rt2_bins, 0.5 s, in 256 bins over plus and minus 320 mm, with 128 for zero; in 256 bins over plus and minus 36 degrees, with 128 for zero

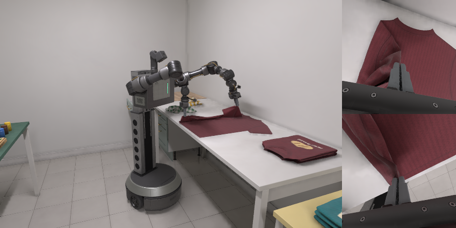R 342 57 917, 0 0 -100, 70 -72 0, 2. L 632 447 978, 19 32 -93, 89 -45 3, 2. Base. Camera 1433 -1429 1440, -62 74 -27, 77 64 -1

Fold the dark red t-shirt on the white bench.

0 135 124 121 127 128 91 252 144 118 115 130 123 137 252 128 128 128
